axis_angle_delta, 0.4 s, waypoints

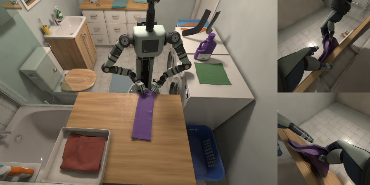R 405 -76 863, 71 32 -63, 57 25 78, 0, tips 14 35 105, 17 49 106, 5 47 106, -10 40 103. L 386 10 802, 67 -50 -55, -44 33 -83, 79, tips 17 -28 107, 21 -116 87, 3 -124 91, -14 -118 86. Base. Camera 1093 -201 1821, -58 6 -81, 10 99 0

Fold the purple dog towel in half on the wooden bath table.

right position: 0.0 0.0 0.0; thumb: 0.6 4.2 -3.1; index: -0.1 -2.7 -1.5; middle: -0.1 -1.6 -1.0; ring: 0.0 0.0 0.0
left position: 1.3 0.1 0.7; gripper: 8.0; thumb: 0.0 0.0 0.0; index: 0.0 -0.1 -0.1; middle: 0.0 0.1 0.0; ring: 0.0 0.1 0.1
base: 0.0 0.0 0.0
